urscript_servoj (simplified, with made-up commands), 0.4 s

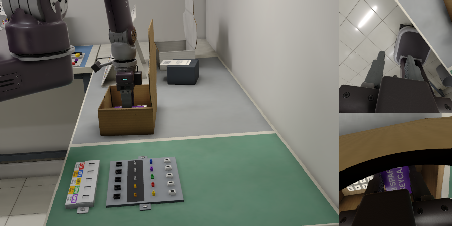R joints -28 49 26 92 -1 13 72, 392 -11 56, 0 -1 -100, -68 -74 1, 47. L joints 16 8 41 120 1 10 -16, 301 256 173, 0 0 -100, 0 -100 0, 39. Torso joints 801. Base. Camera -344 -1046 513, 61 71 -35, 74 -67 -4
right: servoj([-0.4942, 0.8501, 0.4556, 1.6122, -0.0190, 0.2274, 1.2551])
right: rq_move(128)
left: servoj([0.2725, 0.1445, 0.7210, 2.1006, 0.0132, 0.1713, -0.2841])
left: rq_move(150)
set_torso([0.801])
set_base([0.000, 0.000, 0.0000])

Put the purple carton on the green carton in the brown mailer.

right: servoj([-0.4929, 0.9098, 0.4691, 1.5719, -0.0185, 0.1852, 1.2535])
right: rq_move(133)
left: servoj([0.2729, 0.1454, 0.7209, 2.0999, 0.0145, 0.1721, -0.2857])
set_base([0.000, 0.000, 0.0001])
